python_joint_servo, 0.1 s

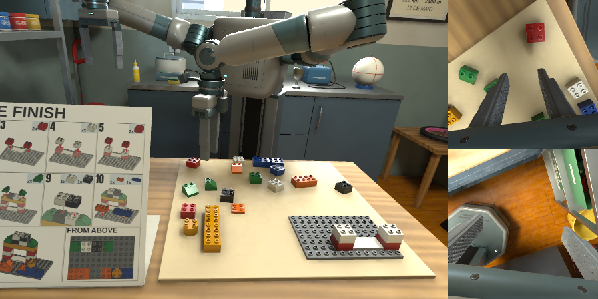R joints 127 63 -106 117 -68 98 -127, 484 -360 271, 0 0 -100, 0 -100 0, 128. L joints 104 27 -110 108 -83 74 -7, 559 96 80, 0 1 -100, -100 -9 0, 47. Torso joints 634. Base. Camera 1198 438 399, -83 -39 -39, -44 90 5
right.servo_j([2.208, 1.095, -1.852, 2.036, -1.189, 1.703, -2.216])
right.gripper.move(0.128)
left.servo_j([1.809, 0.472, -1.915, 1.893, -1.443, 1.288, -0.114])
left.gripper.move(0.047)
torso.move(0.634)
base.move(0.000, 0.000, 0.000)

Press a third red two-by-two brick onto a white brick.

left.servo_j([1.786, 0.376, -1.896, 1.898, -1.456, 1.274, -0.065])
